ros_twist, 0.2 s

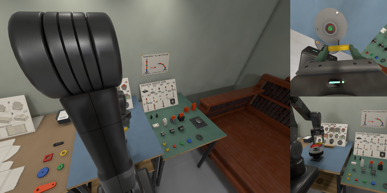R 344 -46 203, 0 0 -100, 53 -85 0, 71. Base. Camera -87 -29 740, 77 -27 -58, -33 -94 0

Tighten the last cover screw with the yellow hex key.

twist: {linear: {x: 0.005, y: 0.003, z: 0.015}, angular: {x: -0.02, y: -0.01, z: 0.99}}
gripper: {position: 0.061}
cmd_vel: {linear: {x: 0.000, y: 0.000}, angular: {z: 0.00}}
